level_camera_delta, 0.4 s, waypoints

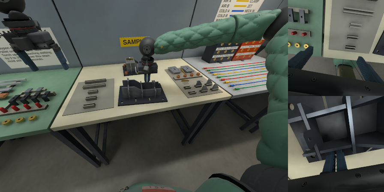R 20 346 515, 0 100 0, -99 0 -12, 5. L -386 177 374, 0 100 0, 99 0 11, 110. Camera 390, 0 67 74, 100 0 0

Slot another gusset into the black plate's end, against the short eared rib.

R500502500500500500512 L500500500
